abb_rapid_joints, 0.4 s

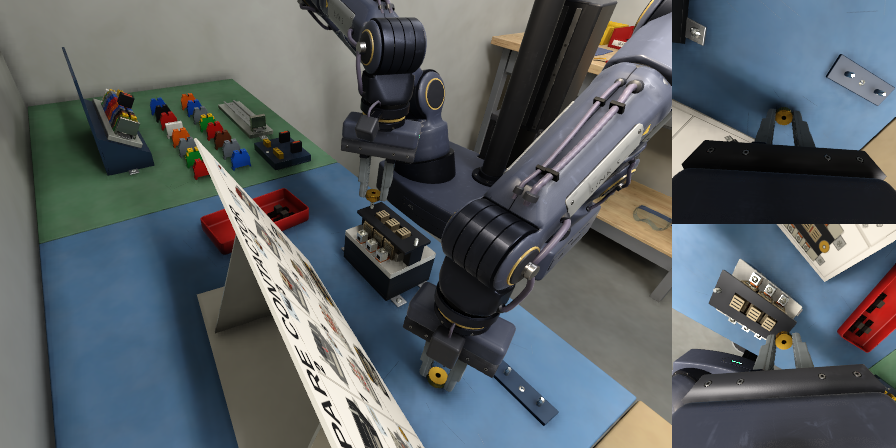R joints 1 42 55 94 -46 82 -145, 409 -6 132, 0 0 -100, 53 -85 0, 23. L joints -6 38 -10 87 -16 55 19, 528 239 21, 0 0 -100, -21 98 0, 24. Torso joints 462. Camera 834 342 479, -55 -56 -61, -74 67 5
T_ROB_R: MoveAbsJ [1.1,42.1,55.3,94.4,-46.5,82.3,-144.6], vmax, fine, tool0;
T_ROB_R: g_MoveTo 23.5;
T_ROB_L: MoveAbsJ [-6.0,38.3,-10.4,86.7,-16.5,55.5,19.2], vmax, fine, tool0;
T_ROB_L: g_MoveTo 23.5;
Set_torso [462.4];

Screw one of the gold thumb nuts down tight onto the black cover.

T_ROB_R: MoveAbsJ [1.3,42.3,55.1,94.8,-46.8,81.8,-144.5], vmax, fine, tool0;
T_ROB_R: g_MoveTo 20.0;
T_ROB_L: MoveAbsJ [-6.0,38.3,-10.4,86.7,-16.5,55.4,19.3], vmax, fine, tool0;
T_ROB_L: g_MoveTo 19.9;
